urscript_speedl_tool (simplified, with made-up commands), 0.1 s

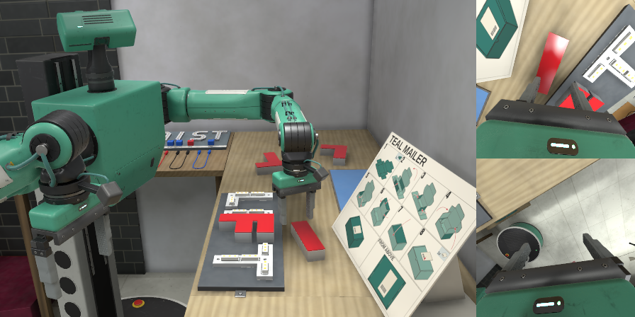R -260 384 602, 0 100 0, -36 0 -93, 110. L 124 526 1020, 0 100 0, -94 0 -34, 63. Base. Camera 606, -1 34 94, 100 4 0

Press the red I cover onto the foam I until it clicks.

right: speedl(in_tool([0.000, 0.000, 0.000, 0.00, 0.00, 0.00]), a=5)
right: rq_move(0)
left: speedl(in_tool([0.037, -0.054, 0.043, 0.02, 0.01, 0.48]), a=5)
left: rq_move(110)
set_base([0.000, 0.000, 0.00])
